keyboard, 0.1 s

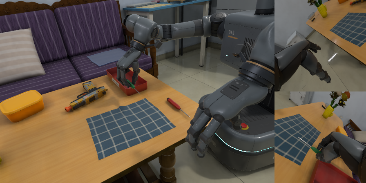R -66 325 642, -1 100 0, -89 -1 -46, 12, tips 16 33 123, 25 61 124, 6 60 125, -13 42 57. L 144 296 291, 0 100 -1, 95 0 30, 96, tips 17 13 122, 29 -106 123, 6 -107 125, -18 -107 121. Base. Camera 862, -6 50 86, 99 11 0

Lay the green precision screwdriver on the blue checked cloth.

R> a3 f1 s23 e1 x12
